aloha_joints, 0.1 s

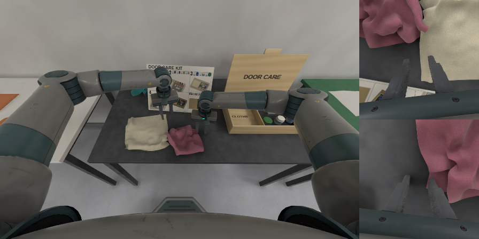R joints 74 30 -99 101 -108 78 -96, 560 -133 15, 0 -4 -100, 17 98 -4, 40. L joints 81 24 -94 95 -99 83 -92, 605 75 103, 0 0 -100, -26 96 0, 39. Torso joints 763. Base. Head 0 52. Camera 131 0 681, 61 0 -79, 0 -100 0
[1.408, 0.415, -1.643, 1.662, -1.732, 1.450, -1.612, 0.31, 1.287, 0.529, -1.730, 1.768, -1.889, 1.365, -1.667, 0.31, 0.763, 0.000, 0.000, 0.000, 0.000, 0.906]

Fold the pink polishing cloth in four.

[1.408, 0.415, -1.643, 1.662, -1.732, 1.450, -1.612, 0.31, 1.291, 0.549, -1.730, 1.741, -1.879, 1.358, -1.712, 0.31, 0.763, 0.000, 0.000, 0.000, 0.000, 0.906]
